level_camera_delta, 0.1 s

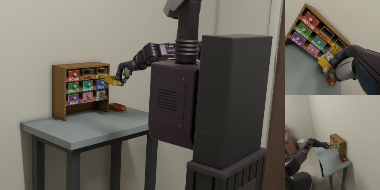R -73 287 1631, -25 94 23, -65 -34 68, 0, tips 12 34 104, 20 45 105, 4 42 105, -8 34 50, -18 33 45. Base. Camera 1297, 1 20 98, 100 -5 0

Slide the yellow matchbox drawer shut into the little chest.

R487488532505507505500t501514495i499494498m500493496r500500499l500500499 B500500500
